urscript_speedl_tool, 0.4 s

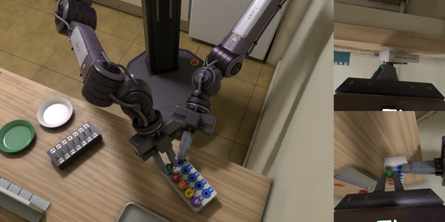R 6 702 264, 34 85 -41, 77 0 63, 21. L 40 722 301, -33 36 -87, 94 0 -35, 0. Camera 766, 0 86 52, 100 0 0

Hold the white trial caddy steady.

speedl(in_tool([0.011, 0.001, 0.018, 0.00, 0.00, 0.00]), a=5) # right
rq_move(227) # right
speedl(in_tool([0.000, 0.000, 0.000, 0.00, 0.00, 0.00]), a=5) # left
rq_move(252) # left
